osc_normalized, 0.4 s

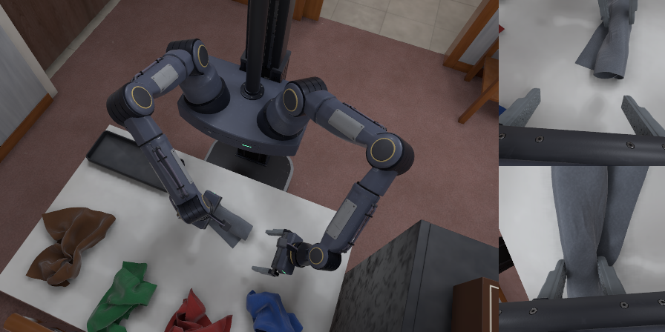R 430 45 830, -37 5 -93, 92 -13 -37, 41. L 499 244 856, 0 -71 -71, -100 0 0, 110. Base. Camera 798 261 1940, -45 -13 -88, -36 93 5

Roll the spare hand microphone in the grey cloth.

[0.008, 0.001, 0.065, 0.009, 0.031, 0.000, 0.01, 0.000, 0.000, 0.000, 0.000, 0.000, 0.000, -1.00, 0.000, 0.000, 0.000]
